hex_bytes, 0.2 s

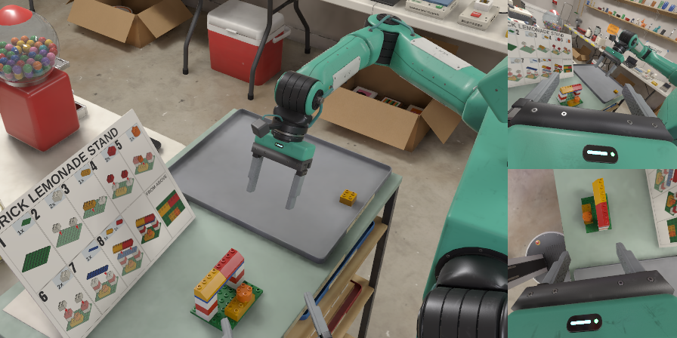R 39 815 875, -23 90 -37, -84 1 55, 80. L 25 701 505, -21 7 98, 95 -21 22, 110. Camera 1029, 0 65 76, 100 -1 0

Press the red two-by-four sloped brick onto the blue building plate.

7DA7EA7BE800800800460800800801800800800000
